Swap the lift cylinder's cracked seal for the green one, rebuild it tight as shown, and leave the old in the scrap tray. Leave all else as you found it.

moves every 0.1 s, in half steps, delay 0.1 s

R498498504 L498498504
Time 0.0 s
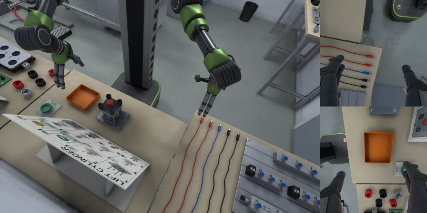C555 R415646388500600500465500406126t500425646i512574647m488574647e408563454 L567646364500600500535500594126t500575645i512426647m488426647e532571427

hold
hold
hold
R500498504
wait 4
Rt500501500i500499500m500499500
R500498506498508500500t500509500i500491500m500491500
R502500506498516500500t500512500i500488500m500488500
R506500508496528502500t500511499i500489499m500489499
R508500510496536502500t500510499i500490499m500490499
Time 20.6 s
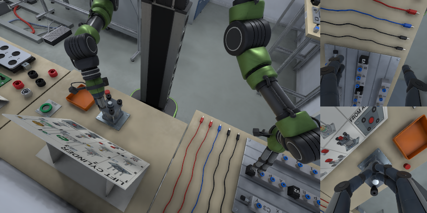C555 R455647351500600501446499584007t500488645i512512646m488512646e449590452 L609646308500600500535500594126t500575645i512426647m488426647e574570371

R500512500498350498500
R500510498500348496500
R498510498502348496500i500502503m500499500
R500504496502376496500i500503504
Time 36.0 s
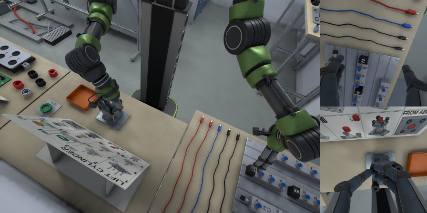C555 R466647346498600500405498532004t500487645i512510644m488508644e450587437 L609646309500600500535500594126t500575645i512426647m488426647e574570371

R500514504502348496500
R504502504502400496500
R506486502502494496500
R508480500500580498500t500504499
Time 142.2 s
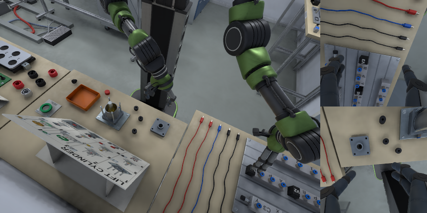C555 R512645364500600499410500544081t500450645i512549646m488549647e457589449 L609646308500600500535500594126t500575645i512426647m488426647e573570371

R385440553502500502500
R372466536
R366490516
R368522494502500502500
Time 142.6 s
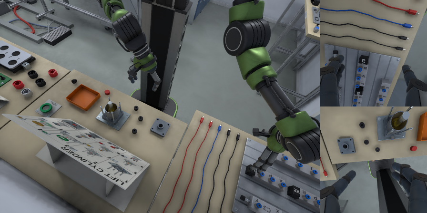C555 R494634373499600500410500545081t500450645i512549646m488549647e450591462 L609646308500600500535500594126t500575645i512426647m488426647e573570371

R378548473
R395574455
R413588441
R433598435500500504500
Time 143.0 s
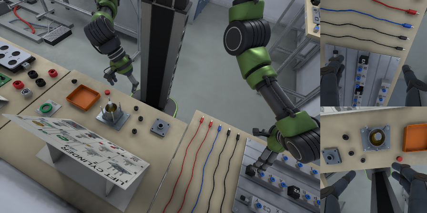C555 R473641370499600501410499545081t500451645i512549646m488549647e450591463 L609646308500600500535500594126t500575645i512426647m488426647e574570371

R451596435
R469582446
R480560460
R490534478
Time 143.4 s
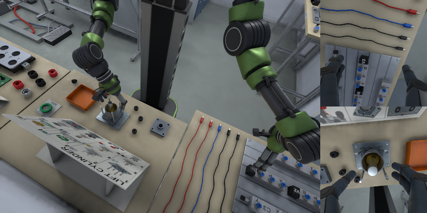C555 R463657358498600502410497544081t500450645i512549646m488549647e449590452 L609646308500600500535500594126t500575645i512426647m488426647e573570371

hold
R500504500
hold
hold
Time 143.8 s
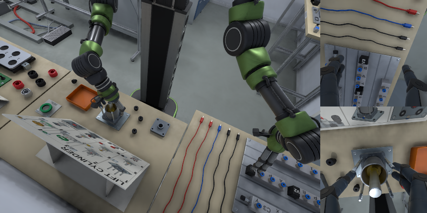C555 R462662355498600501410497544081t500451645i512549646m488549647e449589448 L609646308500600500535500594126t500575645i512426647m488426647e573570371

hold
R498500500t500509500i500491500m500492500
Rt500513500i500488500m500488500
Rt500513500i500488500m500488500
Rt500512500i500488500m500488500
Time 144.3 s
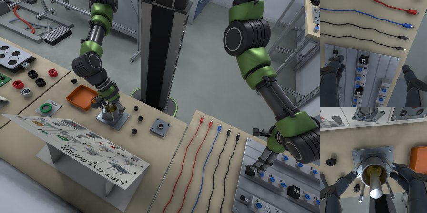C555 R462662355497600501410497544067t500458645i512542646m488542647e449589448 L609646308500600500535500594126t500575645i512426647m488426647e573570371

Rt500503500i500497500m500497500
Rt500504500i500496500m500496500
Rt500510498i500493499m500492499
Rt500516496i500488498m500487498
Rt500516496
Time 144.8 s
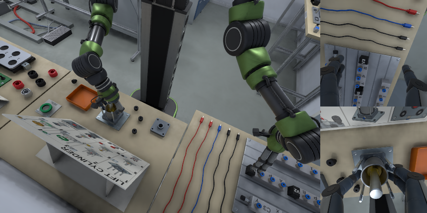C555 R462662355498600501410497545049t500467645i512533647m488534647e449589448 L609646308500600500535500594126t500575645i512426647m488426647e573570371

Rt500517496i500487497m500485497
hold
R498494502
R498478502t500516496
R498458502
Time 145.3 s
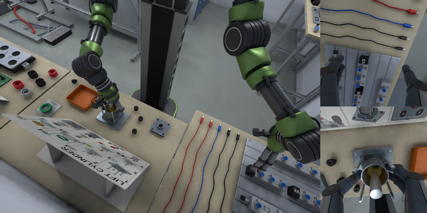C555 R462662355497600501410497544048t500468645i512533646m488534647e449589448 L609646308500600500535500594126t500575645i512426647m488426647e573570371

R500438502
R500426504
R500420504
R500420504
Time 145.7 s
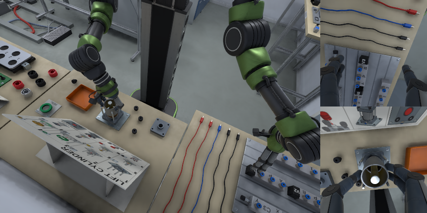C555 R462653355498600500411498545048t500468645i512533646m488534647e449589449 L609646308500600500535500594126t500575645i512426647m488426647e573570371

R498420502
R496424504
R478440514
R456460527
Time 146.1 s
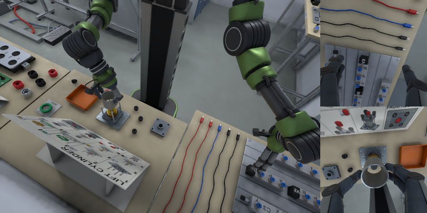C555 R462640355497600500410498545048t500468645i512533646m488534647e449589449 L609646308500600500535500594126t500575645i512426647m488426647e573570371

R423482545
R399498557
R383512567
R377522569
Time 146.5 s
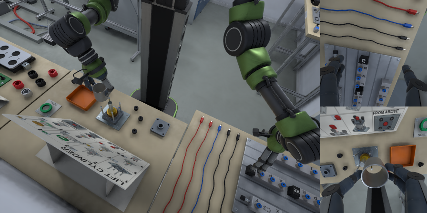C555 R451635361498600501411498545048t500468645i512533646m488534647e448590454 L609646308500600500535500594126t500575645i512426647m488426647e573570371

R377530571
R379534569
R379540567
R381544567
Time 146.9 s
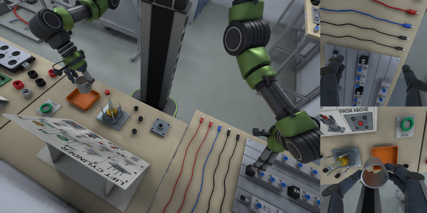C555 R431639372498600500411498545048t500468645i512533646m488534647e448591460 L609646308500600500535500594126t500575645i512426647m488426647e574570371

R383552567
R385560565
R391570561
R399580557
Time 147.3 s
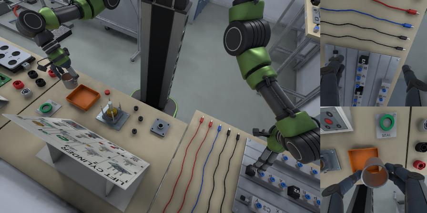C555 R411648383498600500411498545048t500468645i512533646m488534647e447591461 L609646308500600500535500594126t500575645i512426647m488426647e574570371

R421588545
R446590531
R470572518
R486550510
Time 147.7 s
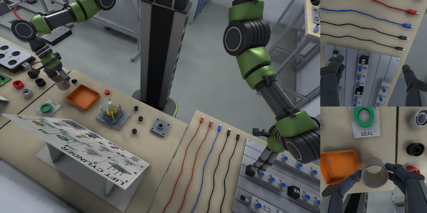C555 R396662391498600500411498545048t500468645i512533646m488534647e443590457 L609646308500600500535500594126t500575645i512426647m488426647e574570371

R496526504
hold
hold
hold
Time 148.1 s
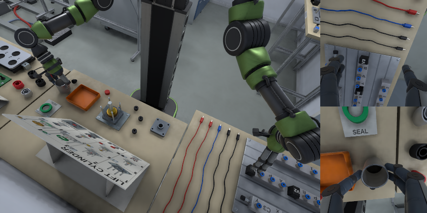C555 R395669392498600501410498544048t500468645i512533646m488534647e441590456 L609646308500600500535500594126t500575645i512426647m488426647e574570371

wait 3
R500500502
hold
hold
Rt500508499i500493499m500492499
Rt500499500i500500501m500500501
R500496502t500499500i500502500m500502500
R500494502t500498500i500503500m500503500
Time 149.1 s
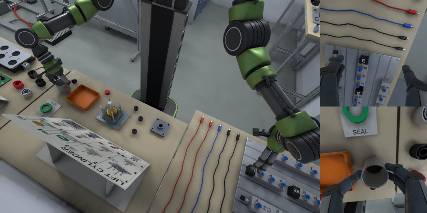C555 R395669392497600501410497544050t500467645i512533647m488535647e441590456 L609646308500600500535500594126t500575645i512426647m488426647e574570371

R500484502t500497500i500503500m500503500
R498472502t500494500i500505500m500505500
R498456502i500504500m500503500
R502446500
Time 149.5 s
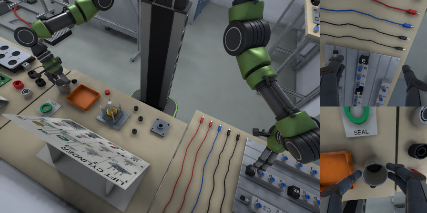C555 R395667392498600501411497545057t500463645i512537647m488538647e442590457 L609646308500600500535500594126t500575645i512426647m488426647e574570371

R518436492
R538430482
R566432467t500499501
R587438455
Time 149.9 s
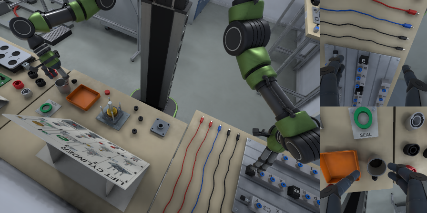C555 R397657390497600501411497545062t500460645i512539647m488540647e444590458 L609646308500600500535500594126t500575645i512426647m488426647e574570371

R603448447
R609456443
R611464441
R613470441
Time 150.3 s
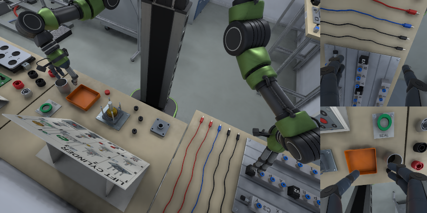C555 R414647382497600501410497544063t500459646i512540647m488540647e447591461 L609646308500600500535500594126t500575645i512426647m488426647e574570371

R613476441
R615478439
R615484439
R615490439
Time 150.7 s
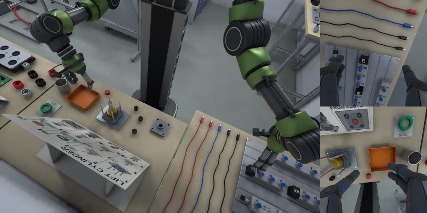C555 R433642371497600501411496544063t500459646i512540647m488540647e448591460 L609646308500600500535500594126t500575645i512426647m488426647e574570371

R615498439
R611508441
R595524451
R570540463
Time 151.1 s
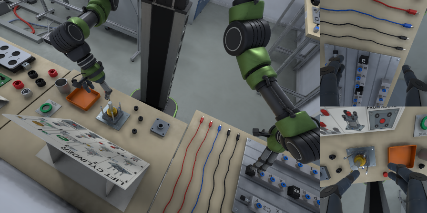C555 R453642360497600501410497544063t500459646i512540647m488540647e448590453 L609646308500600500535500594126t500575645i512426647m488426647e574570371

R540558480
R516568490
R504574500
R500572502
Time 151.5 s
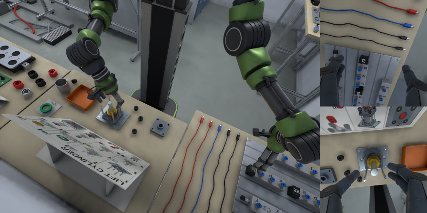C555 R462650355497600501410497544063t500459646i512540647m488540647e449589449 L609646308500600500535500594126t500575645i512426647m488426647e573570371

R498562504
R498548502
R498528502
hold
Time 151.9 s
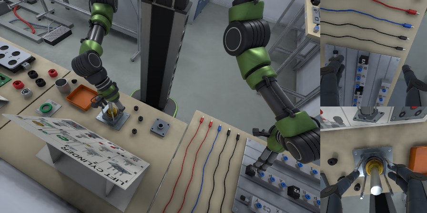C555 R463662355497600501410497544063t500459646i512540647m488540647e449589447 L609646308500600500535500594126t500575645i512426647m488426647e573570371

hold
hold
hold
hold
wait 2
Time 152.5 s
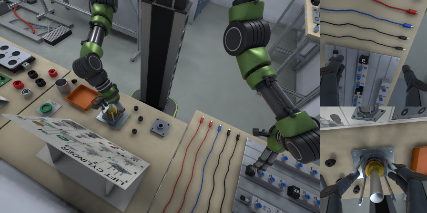C555 R462663355498600501411497545063t500459646i512540647m488540647e449589447 L609646308500600500535500594126t500575645i512426647m488426647e573570371

hold
R498498504t500508500i500492500m500491500
R498500506t500512500i500488500m500488500
Rt500512500i500488500m500488500
Rt500513500i500488500m500487500
Rt500513500i500488500m500487500
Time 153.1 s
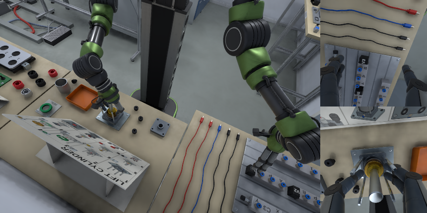C555 R462664355498600501410497545040t500471646i512528647m488528647e449589448 L609646308500600500535500594126t500575645i512426647m488426647e573570371

Rt500503499i500498499m500497499
Rt500505498i500496499m500495498
Rt500508497i500493498m500493497
Ri500493498m500492498
hold
